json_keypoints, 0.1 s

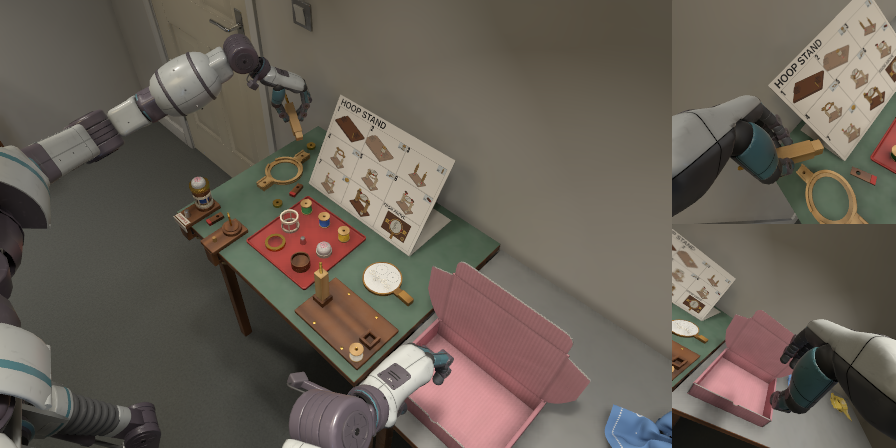R 666 -324 323, 34 3 -94, 88 34 33, 56, tips 21 20 153, 30 96 155, 6 96 154. L 750 622 211, 2 0 -100, -100 1 -2, 20, tips 21 -36 153, 34 -76 155, 8 -77 154. Base. Camera 430 -628 1164, 22 62 -75, 93 -36 -3
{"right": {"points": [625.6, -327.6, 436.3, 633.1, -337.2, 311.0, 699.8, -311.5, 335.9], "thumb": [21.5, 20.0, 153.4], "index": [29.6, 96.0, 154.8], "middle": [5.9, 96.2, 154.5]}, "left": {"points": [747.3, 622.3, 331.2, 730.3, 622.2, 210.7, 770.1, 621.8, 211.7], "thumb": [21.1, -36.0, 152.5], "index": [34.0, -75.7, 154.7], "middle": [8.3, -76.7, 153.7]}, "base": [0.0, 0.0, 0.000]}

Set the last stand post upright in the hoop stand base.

{"right": {"points": [625.8, -327.9, 436.3, 633.4, -337.4, 311.1, 699.8, -311.9, 335.9], "thumb": [21.5, 20.2, 153.4], "index": [29.6, 96.2, 154.8], "middle": [5.9, 95.7, 154.5]}, "left": {"points": [736.4, 552.4, 343.1, 727.4, 564.3, 223.4, 752.5, 561.4, 223.9], "thumb": [24.3, -64.8, 142.1], "index": [31.5, -60.2, 149.4], "middle": [7.9, -63.9, 148.1]}}
